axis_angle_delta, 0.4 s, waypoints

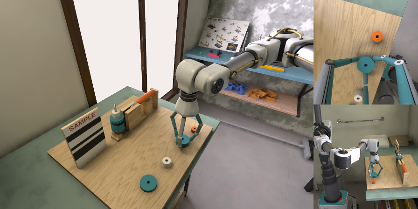R 464 -204 35, 0 1 -100, -97 22 1, 51, tips 0 -31 199, 28 16 199, -28 16 199. Base. Camera 246 249 554, 50 -65 -57, -79 -62 1

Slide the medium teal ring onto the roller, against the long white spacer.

position: 2.5 1.3 4.6; gripper: 3.6; thumb: 0.0 0.7 -0.2; index: -1.0 -0.5 -0.3; middle: 1.1 -0.5 -0.3
base: 0.0 0.0 0.0
